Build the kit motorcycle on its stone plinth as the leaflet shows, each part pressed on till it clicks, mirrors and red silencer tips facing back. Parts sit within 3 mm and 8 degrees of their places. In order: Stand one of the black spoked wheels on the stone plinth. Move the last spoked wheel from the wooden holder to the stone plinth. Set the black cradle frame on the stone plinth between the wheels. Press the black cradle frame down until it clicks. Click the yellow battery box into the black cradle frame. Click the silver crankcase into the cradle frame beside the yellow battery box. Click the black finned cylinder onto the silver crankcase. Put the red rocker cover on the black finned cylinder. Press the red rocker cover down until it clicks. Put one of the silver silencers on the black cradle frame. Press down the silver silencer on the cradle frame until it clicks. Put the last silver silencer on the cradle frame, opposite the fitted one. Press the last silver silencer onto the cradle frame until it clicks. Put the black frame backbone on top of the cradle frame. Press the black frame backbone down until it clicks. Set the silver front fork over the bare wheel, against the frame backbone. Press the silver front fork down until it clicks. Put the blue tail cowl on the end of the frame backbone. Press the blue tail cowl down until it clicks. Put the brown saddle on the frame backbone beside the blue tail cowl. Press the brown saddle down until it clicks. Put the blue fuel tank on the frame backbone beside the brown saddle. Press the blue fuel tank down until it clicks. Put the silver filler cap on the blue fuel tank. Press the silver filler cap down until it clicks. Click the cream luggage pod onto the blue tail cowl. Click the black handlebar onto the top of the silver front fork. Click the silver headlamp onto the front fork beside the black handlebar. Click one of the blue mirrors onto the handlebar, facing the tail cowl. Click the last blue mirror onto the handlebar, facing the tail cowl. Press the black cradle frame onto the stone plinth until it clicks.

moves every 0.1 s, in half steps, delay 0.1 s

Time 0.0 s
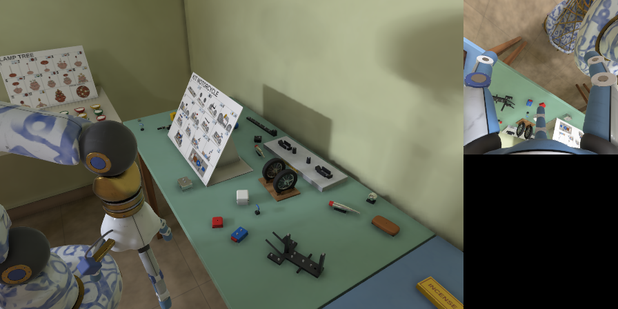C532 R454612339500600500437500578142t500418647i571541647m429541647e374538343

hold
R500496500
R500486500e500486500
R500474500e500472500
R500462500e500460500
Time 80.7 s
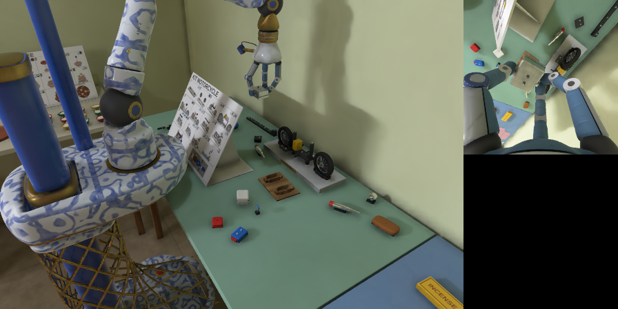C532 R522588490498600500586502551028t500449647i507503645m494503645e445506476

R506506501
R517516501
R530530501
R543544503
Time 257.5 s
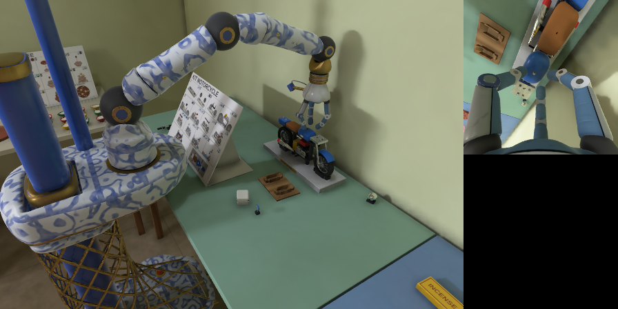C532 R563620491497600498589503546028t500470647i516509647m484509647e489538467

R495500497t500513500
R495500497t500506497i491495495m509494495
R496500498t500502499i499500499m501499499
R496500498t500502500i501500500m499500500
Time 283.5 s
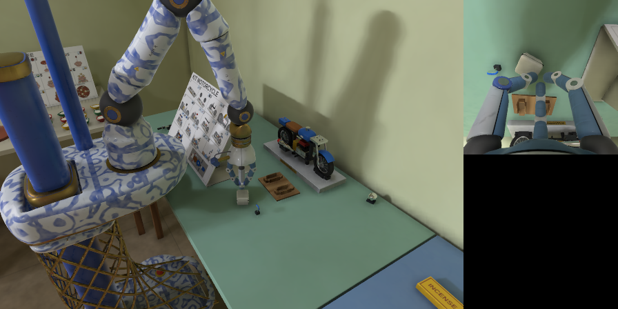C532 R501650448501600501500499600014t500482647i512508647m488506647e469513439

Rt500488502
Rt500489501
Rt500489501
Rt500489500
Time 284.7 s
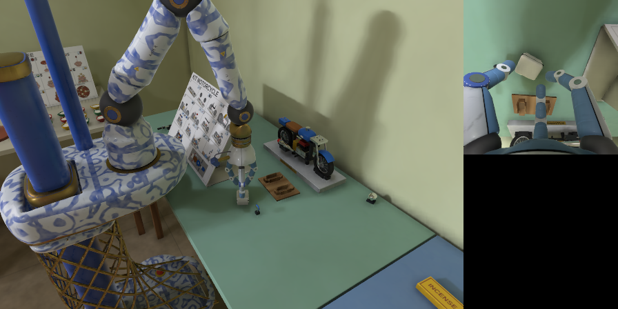C532 R501650448501600501500499600045t500443647i515509646m485509647e469513439

hold
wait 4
R503508499499500502500
R503518499
R503530499
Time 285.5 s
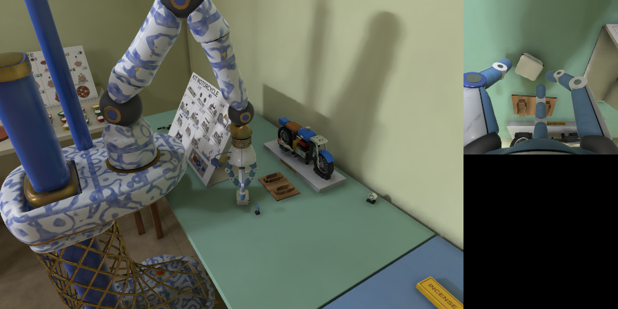C532 R502651447500600501500499600047t500440646i515509646m485509647e470513439

R501538498498500499500
R500532500
R502518501
R500506500
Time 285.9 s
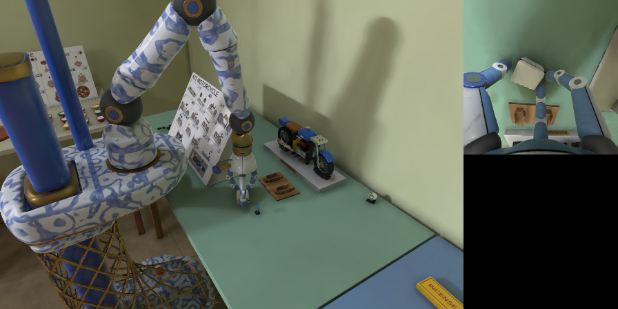C532 R502658447500600500500500600047t500440646i515509646m485509647e476519441

hold
hold
R500500500
Rt500506500i498498500m502498500
Rt500508500i496497500m504497500
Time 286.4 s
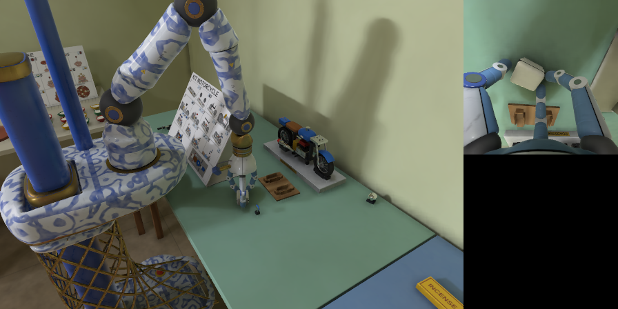C532 R502658447500600500500500600046t500441646i515509647m485508647e477519441

Rm504497500
Rt500506500i496498500m505498500
Rt500505500i495498500m505498500
Rt500501500i495497500m503499500
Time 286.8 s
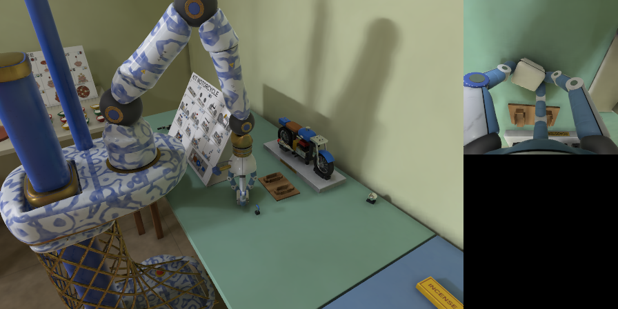C532 R502658447500600500500500600035t500448647i511506647m489506647e477519441

Rt500499500i495497499m500499499
Ri494496499
Rt500504500i496497498m505497498
Rt500510500i491494494m511494495
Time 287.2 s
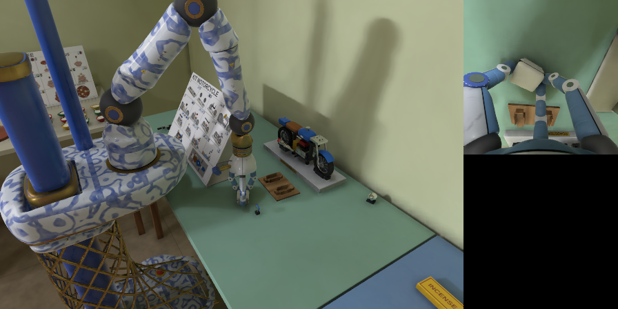C532 R502658447500600500500500600031t500447647i506505647m491505646e477519441

Rt500516498i487491489m516491490
Rt500516498i485490488m516491489
Rt500516498i485490489m515491490
R500498500
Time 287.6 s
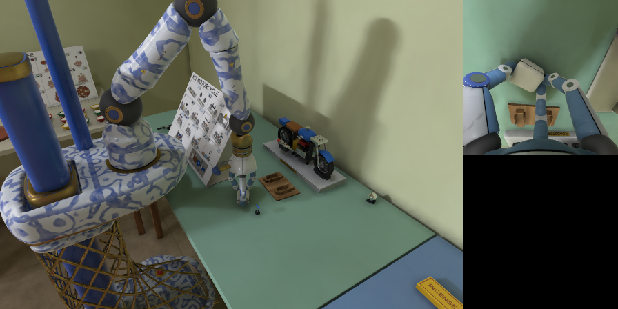C532 R502658447500600500500500600027t500449647i506504646m494504645e477519441

R500488500
R502474501
R511454505500504500500
R526440510500508500500
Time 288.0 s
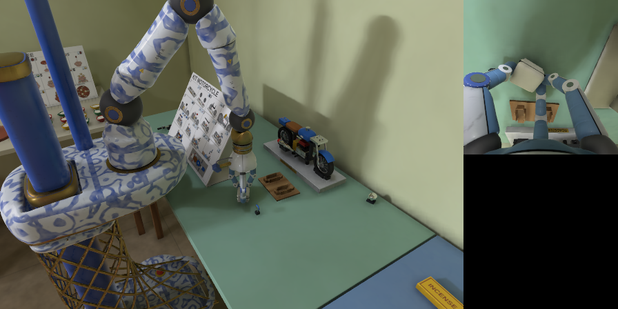C532 R503653448500600500501500600027t500449647i505504646m494504645e473515440

R552434522502514501500
R572438534502522501500
R593446551502530501500
R604454566500536500500
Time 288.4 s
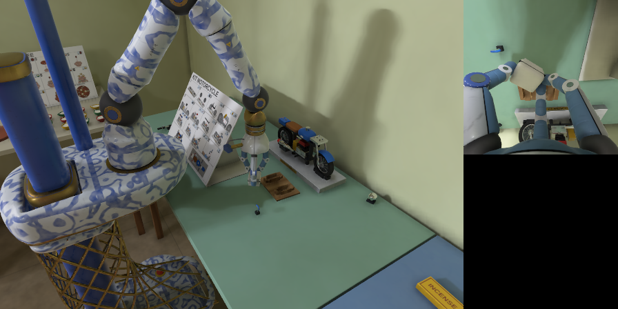C532 R517640455500600500517500599027t500449647i505504646m494504645e469513442

R603458577500538500500
R597456585500540500500
R586454594500542500500
R575454604500542500500
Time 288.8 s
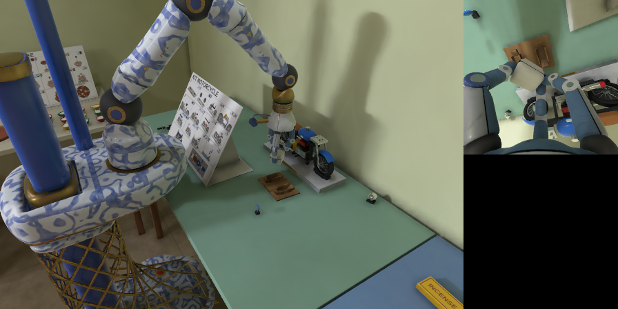C532 R537630472499600500545500590027t500449647i505504646m494504645e476519452

R561456610501542498500
R548456618501540498500
R536456621501540498500
R524458626500538500500
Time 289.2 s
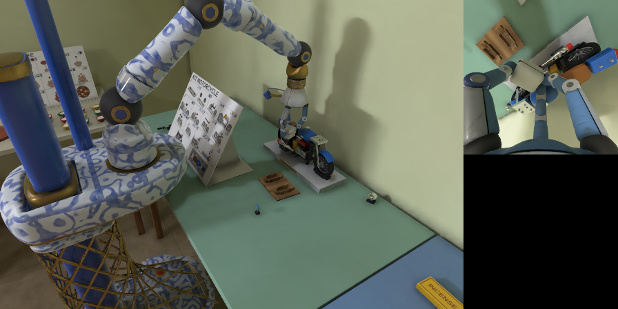C532 R547622494498600500566501575027t500449647i505504646m494504645e480524462

R514470620500534500500
R506484609501530498500
R501502582501524498500
R499516555501516498500
